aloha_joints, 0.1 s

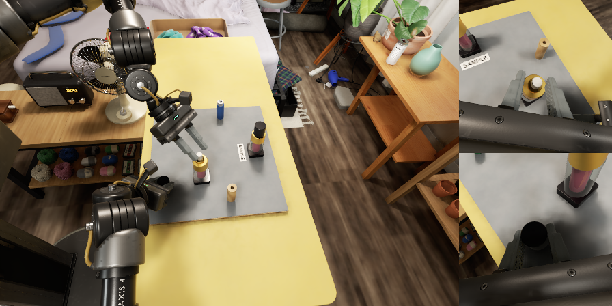R joints 60 11 -78 115 -60 -48 -75, 440 100 43, 36 61 -71, 86 -51 0, 32. L joints 102 42 -111 126 -37 -29 -58, 546 131 142, 54 -46 -71, -64 -76 0, 31. Torso joints 680. Base. Camera 552 -253 666, 12 57 -81, 99 -14 4
[1.774, 0.727, -1.940, 2.199, -0.651, -0.510, -1.007, 0.28, 1.048, 0.197, -1.355, 2.015, -1.052, -0.842, -1.310, 0.30, 0.680, 0.000, 0.000, 0.000]

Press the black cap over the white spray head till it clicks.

[1.816, 0.853, -1.941, 2.186, -0.596, -0.376, -1.147, 0.45, 1.164, 0.151, -1.321, 2.016, -1.182, -0.770, -1.141, 0.00, 0.681, 0.000, 0.000, 0.000]
